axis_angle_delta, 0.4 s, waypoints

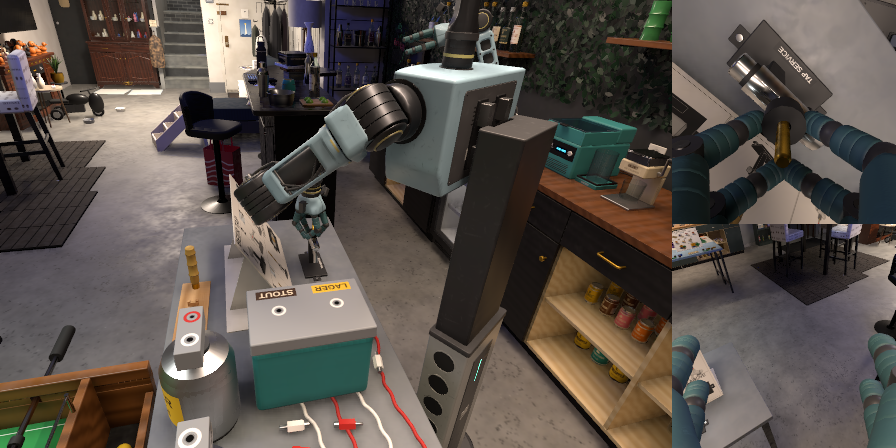R 433 -399 638, 83 44 -35, 45 -89 -7, 112, tips 19 -66 131, 19 66 131, -19 66 131, -19 -66 131. L 384 95 134, 0 0 -100, -98 -22 0, 22, tips 19 19 130, 19 -19 131, -19 -5 126, -19 6 126. Base. Camera -352 790 735, 59 -65 -49, -72 -69 4

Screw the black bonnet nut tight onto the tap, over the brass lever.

right position: 0.0 0.0 0.0; rotation: -0.12 -0.97 -0.22 0.1
left position: 1.7 -0.4 0.0; rotation: 0.00 0.00 -1.00 55.0; gripper: 0.7; thumb: 0.0 -2.3 -1.0; index: 0.0 3.5 -1.8; middle: 0.0 1.6 -0.9; ring: 0.0 -1.6 -0.9
base: 0.0 0.0 0.0
